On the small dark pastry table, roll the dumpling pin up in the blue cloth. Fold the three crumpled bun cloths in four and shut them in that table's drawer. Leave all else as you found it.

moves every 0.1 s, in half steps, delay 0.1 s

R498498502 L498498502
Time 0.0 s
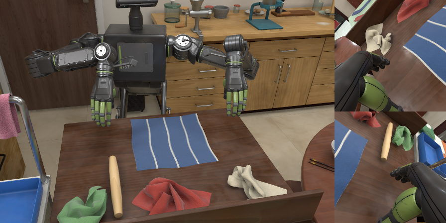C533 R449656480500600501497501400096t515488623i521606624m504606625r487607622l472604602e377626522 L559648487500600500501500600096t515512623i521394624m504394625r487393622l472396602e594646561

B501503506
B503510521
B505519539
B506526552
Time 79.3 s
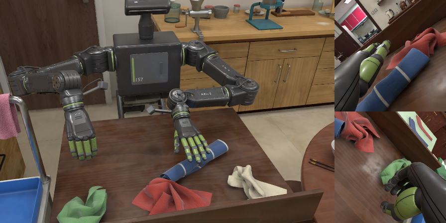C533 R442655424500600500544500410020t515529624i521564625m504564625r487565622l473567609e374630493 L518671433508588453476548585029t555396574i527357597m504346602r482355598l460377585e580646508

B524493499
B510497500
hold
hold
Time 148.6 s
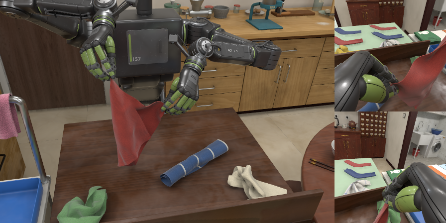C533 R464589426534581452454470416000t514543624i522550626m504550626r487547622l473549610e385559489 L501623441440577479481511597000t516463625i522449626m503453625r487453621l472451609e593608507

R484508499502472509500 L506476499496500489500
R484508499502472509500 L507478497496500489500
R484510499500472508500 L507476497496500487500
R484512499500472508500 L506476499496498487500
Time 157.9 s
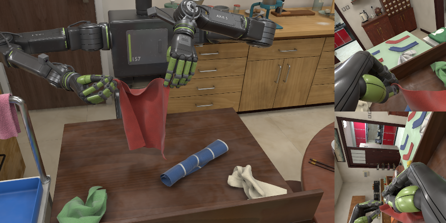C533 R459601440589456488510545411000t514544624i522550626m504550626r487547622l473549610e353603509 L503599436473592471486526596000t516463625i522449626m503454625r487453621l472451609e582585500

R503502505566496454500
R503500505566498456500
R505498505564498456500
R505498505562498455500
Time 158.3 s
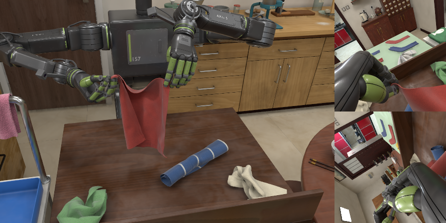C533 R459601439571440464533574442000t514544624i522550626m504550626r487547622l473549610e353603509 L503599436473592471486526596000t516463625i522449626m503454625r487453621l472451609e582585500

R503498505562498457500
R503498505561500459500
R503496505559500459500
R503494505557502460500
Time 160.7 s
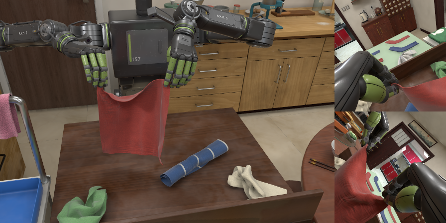C533 R456600436535579450572443461000t514544624i522550626m504550626r487547622l473549610e356593504 L503599437473592471486526596000t516463625i522449626m503454625r487453621l472451609e581585500

R497496495546520474500
R497496495543518480500
R497496495538518483500
R496498497533516486500
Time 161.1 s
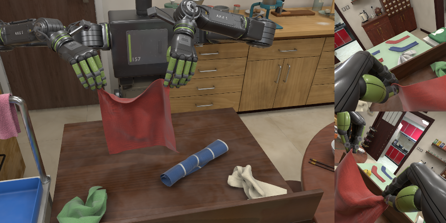C533 R455600435546585474555450433000t513544624i522550625m504550626r487547622l473549610e357592503 L503599436473592471487526596000t516463625i522449626m503454625r487453621l472451609e581585500

R498498498528514491500e503486496
R500498500519510496500
hold
R502498502502500500500
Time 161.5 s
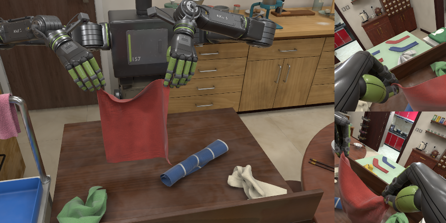C533 R454600435549586485545460420000t513544624i522550626m504550626r487547622l473549610e358590501 L503599436473592471487526596000t516463625i522449626m503454625r487453621l472451609e582585500

hold
hold
hold
hold
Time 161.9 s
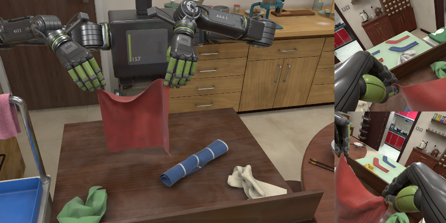C533 R454600435549586485545460420000t513544624i522550625m504550626r487547622l473549610e358590501 L503599436473592471486526596000t516463625i522449626m503454625r487453621l472451609e582585500

hold
hold
hold
hold
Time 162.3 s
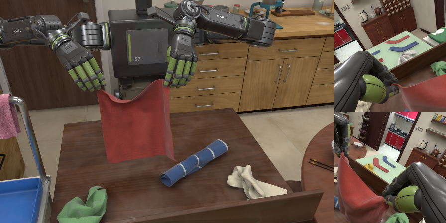C533 R454600435549586485545460420000t513544624i522550625m504550626r487547622l473549610e359590501 L503599436473592471486526596000t516463625i522449626m503454625r487453621l472451609e582585500

hold
hold
hold
hold
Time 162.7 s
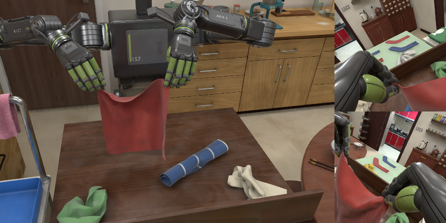C533 R454600435549586485545460420000t513544624i522550625m504550626r487547622l473549610e359590501 L503599436473592471487526596000t516463625i522449626m503454625r487453621l472451609e582585500

hold
hold
hold
hold
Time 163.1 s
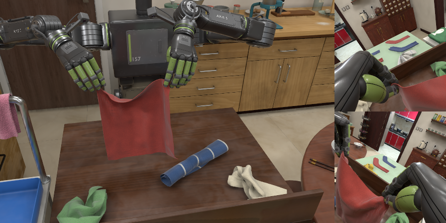C533 R454600435549586485545460420000t513544624i522550625m504550626r487547622l473549610e358590501 L503599436473592471487526596000t516463625i522449626m503454625r487453621l472451609e582585500

hold
hold
hold
hold
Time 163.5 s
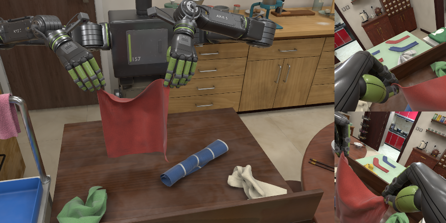C533 R454600435549586485545460420000t513544624i522550625m504550626r487547622l473549610e358590501 L503599436473592471487526596000t516463625i522449626m503454625r487453621l472451609e582585500

hold
hold
hold
hold
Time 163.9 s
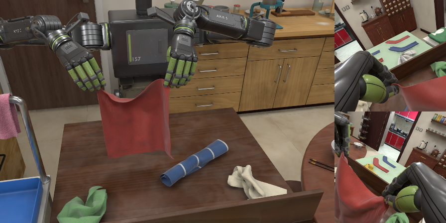C533 R454600435549586485545460420000t513544624i522550625m504550626r487547622l473549610e358590501 L503599436473592471487526596000t516463625i522449626m503454625r487453621l472451609e582585500

hold
hold
hold
hold
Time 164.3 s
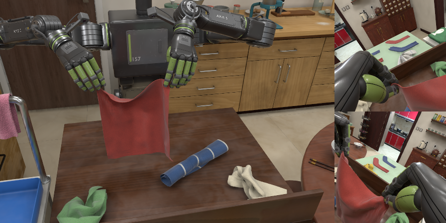C533 R454600435549586485545460420000t513544624i522550625m504550626r487547622l473549610e358590501 L503599436473592471487526596000t516463625i522449626m503454625r487453621l472451609e582585500

hold
hold
hold
hold
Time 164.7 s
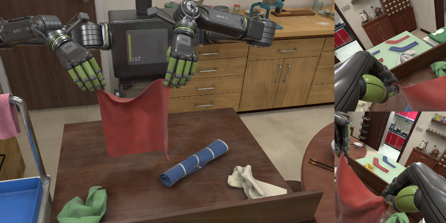C533 R454600435549586485545460420000t513544624i522550625m504550626r487547622l473549610e358590501 L503599436473592471487526596000t516463625i522449626m503454625r487453621l472451609e582585500

hold
hold
hold
hold
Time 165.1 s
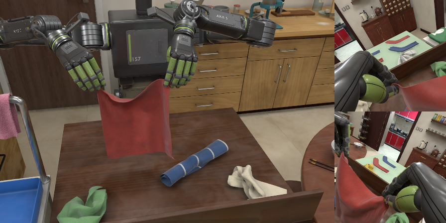C533 R454600435549586485545460420000t513544624i522550625m504550626r487547622l473549610e358590501 L503599436473592471487526596000t516463625i522449626m503454625r487453621l472451609e582585500

hold
hold
hold
hold
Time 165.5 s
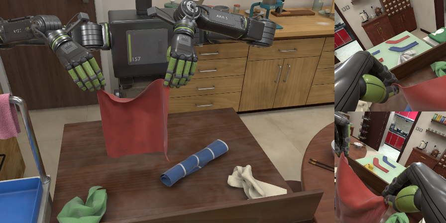C533 R454600435549586485545460420000t513544624i522550625m504550626r487547622l473549610e358590501 L503599436473592471487526596000t516463625i522449626m503454625r487453621l472451609e582585500

hold
hold
hold
hold
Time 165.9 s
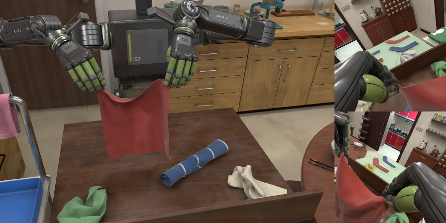C533 R454600435549586485545460420000t513544624i522550625m504550626r487547622l473549610e358590501 L503599436473592471487526596000t516463625i522449626m503454625r487453621l472451609e582585500

hold
hold
hold
hold
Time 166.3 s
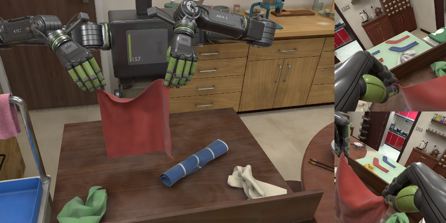C533 R454600435549586485545460420000t513544624i522550625m504550626r487547622l473549610e358590501 L503599436473592471487526596000t516463625i522449626m503454625r487453621l472451609e582585500

R504498501 L504498501 B499499500
R504498499 L506498499 B498499500
R505498497 L507498497 B497498500
R507496497 L507498497 B496498500
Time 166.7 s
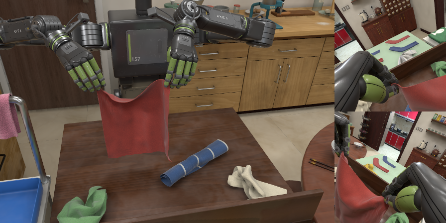C533 R454600435549586485545460420000t513544624i522550625m504550626r487547622l473549610e358590501 L503599436473592471487526596000t516463625i522449626m503454625r487453621l472451609e581585500

R509496494 L509498494 B495497500
R512498492 L512498492 B494496500
R514498491 L512498490 B493496500
R512498490 L512498490 B492495500
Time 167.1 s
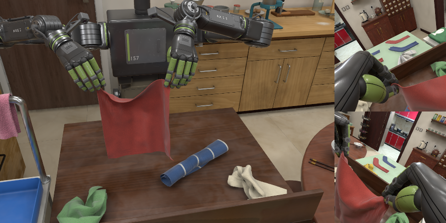C533 R455600435549586485546460420000t513544624i522550625m504550626r487547622l473549610e358589501 L503599436473592471487526596000t516463625i522449626m503454625r487453621l472451609e580586502

R515496489 L515498489 B492495500
R515496487 L517498487 B491494500
R517498485 L518498483 B490494500
R520498484 L520498484 B489493500
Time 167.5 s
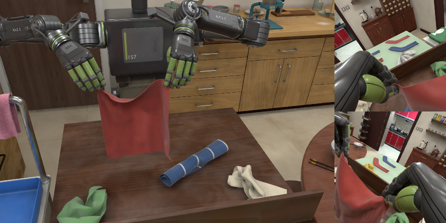C533 R454600435549586486546461420000t513544624i522550625m504550626r487547622l473549610e358588501 L503599436473592471487526596000t516463625i522449626m503454625r487453621l472451609e578587506

R520498484 L518496483 B488493501
R520498482 L520496482 B488493501
R520496482 L522498482 B487493500
R522496480 L524498480e504500503 B487492500
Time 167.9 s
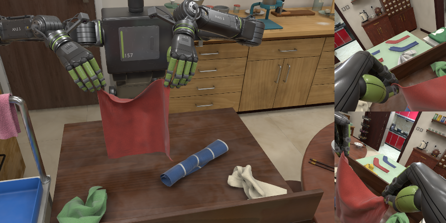C533 R455600435549586486546460420000t513544624i522550625m504550626r487547622l473549610e357586501 L503599436473592471486526596000t516463625i522449626m503454625r487453621l472451609e575588511

R522498480 L523498478e502496502 B486491500
R523498478 L523496478 B486491500
R523498478 L521498478 B486491500
R523496478 L523498478 B486491500
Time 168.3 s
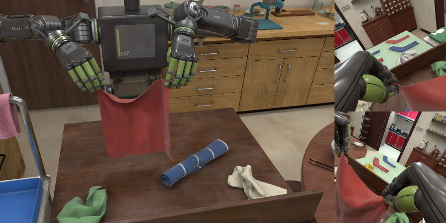C533 R454600435549586486546461420000t513544624i522550625m504550626r487547622l473549610e357585501 L503599436473592471487526596000t516463625i522449626m503454625r487453621l472451609e571588516

R523498476500502500500 L525498476 B485491500
R523498476 L525498476 B485492500
R525496478e526488481 L523498478 B485491500
R525496478 L523498478 B485491500
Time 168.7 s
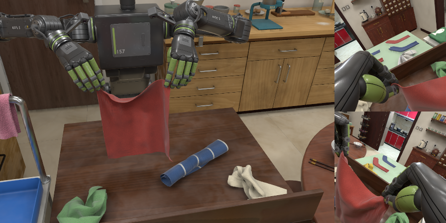C533 R454600434549586486545461420000t513544624i522550625m504550626r487547622l473549610e357584502 L503599436473592471487526596000t516463625i522449626m503454625r487453621l472451609e567589522

R523498478 L523498476 B485491501
R521500478 L523498476 B486491501
R523496478 L523498478 B486491500
R523498478 L523498478 B486492500
